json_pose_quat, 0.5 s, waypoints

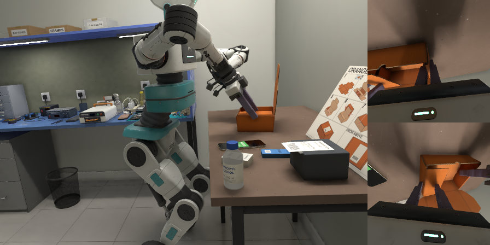R 431 -95 82, 47 32 -82, -2 93 36, 42. L 425 83 37, 62 1 -79, -1 100 0, 8. Base. Camera 492 -1135 303, -32 92 -23, 95 31 -8
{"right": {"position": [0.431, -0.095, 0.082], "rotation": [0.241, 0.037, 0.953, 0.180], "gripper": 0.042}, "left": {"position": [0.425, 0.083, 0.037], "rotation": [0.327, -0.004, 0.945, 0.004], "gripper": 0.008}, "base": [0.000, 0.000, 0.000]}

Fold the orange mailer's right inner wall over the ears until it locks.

{"right": {"position": [0.430, -0.095, 0.061], "rotation": [0.277, 0.019, 0.957, 0.085], "gripper": 0.034}, "left": {"position": [0.425, 0.082, 0.038], "rotation": [0.324, -0.005, 0.946, 0.002], "gripper": 0.000}}
